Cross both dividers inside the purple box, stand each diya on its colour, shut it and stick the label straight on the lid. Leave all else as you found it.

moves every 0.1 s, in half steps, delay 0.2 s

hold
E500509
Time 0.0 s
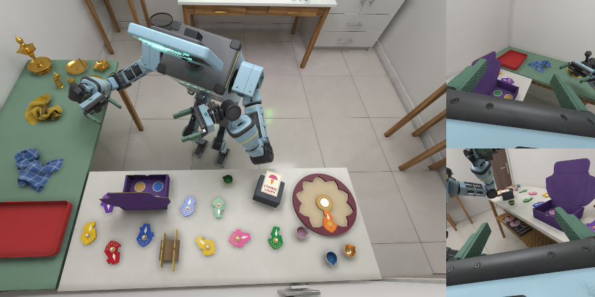C561 R377720415583506445445494417110e356757505 L463684374407507464464507593110e555744378

E500529
E500549
E500554
E500539
hold
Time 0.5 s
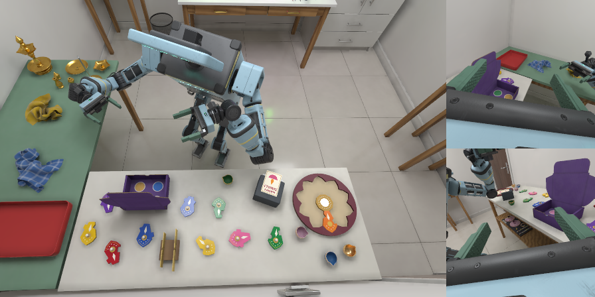C561 R377720415583506445445494417110e356757505 L463684373407507464464507593110e555744378

hold
hold
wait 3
R500498500 L500498500
R500490500e499490503 L500490500e498492501
R500476500e497474503 L501478502e496482502
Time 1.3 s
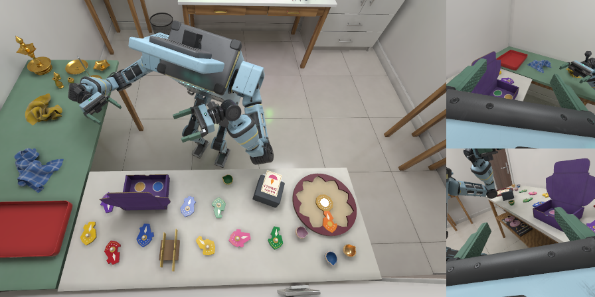C561 R377720415583506445445494417110e356757505 L463684374407507464464507593110e555744378

R501464502e496460506 L501464502e495468504
R501452502498500501500e497452503 L501452502498500501500e495458502
R500446500e496448502 L501444502e494450501
R500448500e496450500 L500448500e496452502
R500454500e498454501 L500454500e499456503
